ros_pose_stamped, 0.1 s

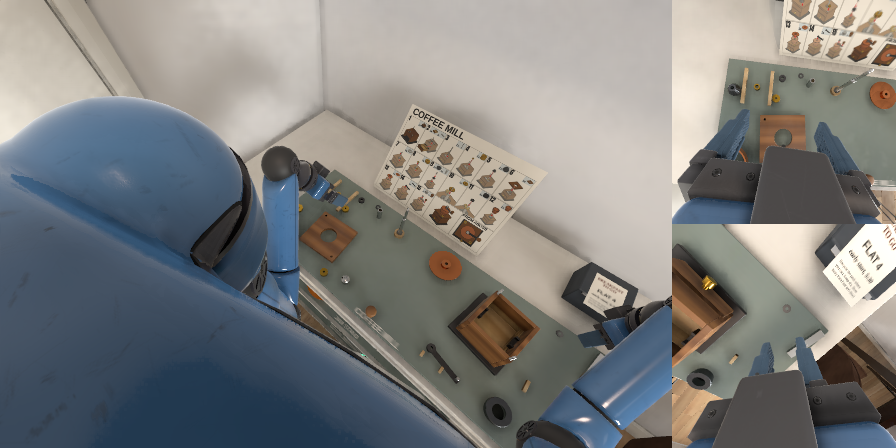R 571 -293 131, 7 -1 -100, 79 -61 6, 34. L 437 397 205, 57 -5 -82, -9 -100 0, 94. Base. Camera 82 47 807, 40 37 -84, 67 -74 0
right_pose: {position: {x: 0.5709, y: -0.2935, z: 0.1314}, orientation: {x: 0.897, y: 0.441, z: 0.032, w: 0.019}}
right_gripper: {position: 0.0337}
left_pose: {position: {x: 0.4372, y: 0.3965, z: 0.2054}, orientation: {x: 0.953, y: -0.041, z: 0.299, w: 0.013}}
left_gripper: {position: 0.0940}
base: {forward: 0.0000, left: 0.0000, turn_left: 0.000}

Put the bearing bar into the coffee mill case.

right_pose: {position: {x: 0.5711, y: -0.3224, z: 0.1051}, orientation: {x: 0.968, y: 0.250, z: 0.013, w: 0.007}}
left_pose: {position: {x: 0.4372, y: 0.3966, z: 0.2053}, orientation: {x: 0.953, y: -0.041, z: 0.299, w: 0.013}}
base: {forward: 0.0000, left: 0.0002, turn_left: 0.000}
